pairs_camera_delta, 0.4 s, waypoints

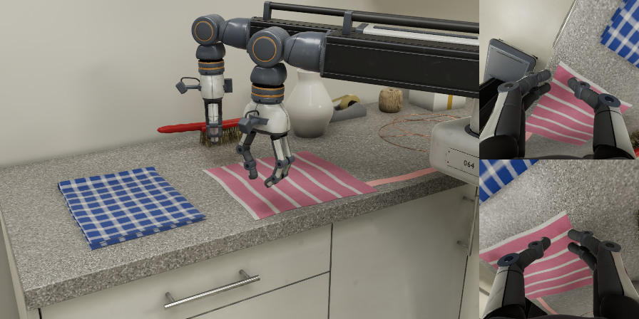R -60 -59 1276, 3 94 34, -5 -34 94, 26, tips 0 -22 145, 12 21 146, -12 21 146. L 45 29 1032, -4 93 36, -80 -25 55, 26, tips 0 22 146, 12 -21 147, -12 -21 147. Camera 1390, -3 -94 -35

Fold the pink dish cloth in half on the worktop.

R: position x=-10 y=+15 z=+12 rotation rx=+0.5 ry=+21.4 rz=+7.6 grip=+1 thumb thumb_x=+0 thumb_y=+0 thumb_z=-1 index index_x=+0 index_y=+0 index_z=+0 middle middle_x=+0 middle_y=+0 middle_z=+0 | L: position x=-8 y=+9 z=+24 rotation rx=+0.5 ry=-1.9 rz=-0.8 grip=+1 thumb thumb_x=+0 thumb_y=+0 thumb_z=+0 index index_x=+0 index_y=+0 index_z=+0 middle middle_x=+0 middle_y=+0 middle_z=+0
